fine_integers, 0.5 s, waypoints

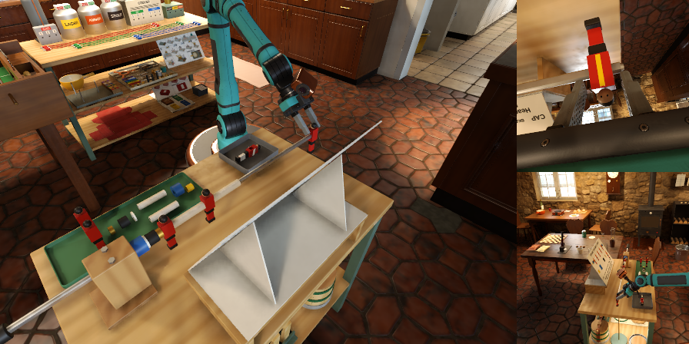R 578 336 148, 51 52 -68, -71 70 0, 45. Base. Camera 1393 177 672, -75 -2 -66, -2 100 0
57787,33631,14774,-9081,21702,3975,4469,0,0,0

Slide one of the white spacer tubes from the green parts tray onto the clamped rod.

55982,30497,17788,-8819,21905,3991,4469,1,-4,3
